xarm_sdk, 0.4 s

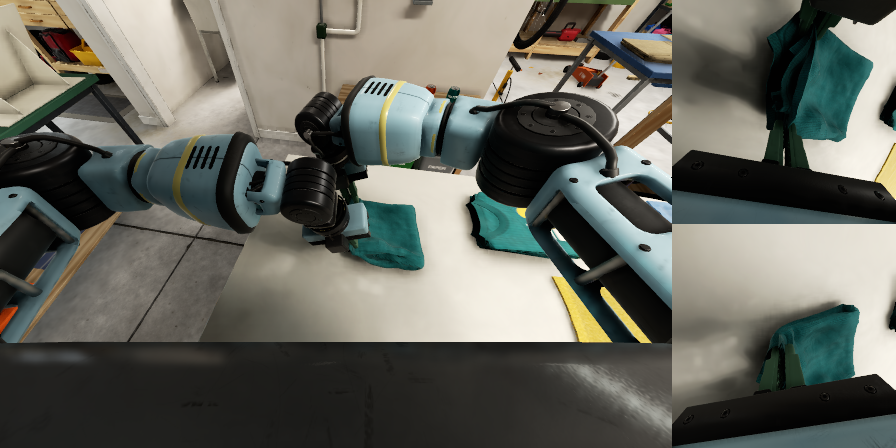R 553 -41 887, -6 -33 -94, -3 -94 33, 6. L 426 -32 889, 17 -32 -93, -3 -95 32, 5. Base. Head 0 55. Camera 184 0 1304, 57 0 -82, 0 -100 0
right.set_servo_cartesian([552.7, -40.5, 887.2, 160.6, 2.7, -3.0])
right.set_gripper_position(45)
left.set_servo_cartesian([426.4, -32.0, 889.1, 160.7, -9.8, 1.7])
left.set_gripper_position(36)
base.move(0.0, 0.0, 0.0)
head.move(0.0, 54.9)

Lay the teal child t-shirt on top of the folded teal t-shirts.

right.set_servo_cartesian([552.7, -42.7, 893.2, 161.6, 2.8, -2.9])
right.set_gripper_position(55)
left.set_servo_cartesian([426.4, -34.3, 895.1, 161.9, -9.9, 1.5])
left.set_gripper_position(0)
base.move(0.0, -0.1, 0.0)
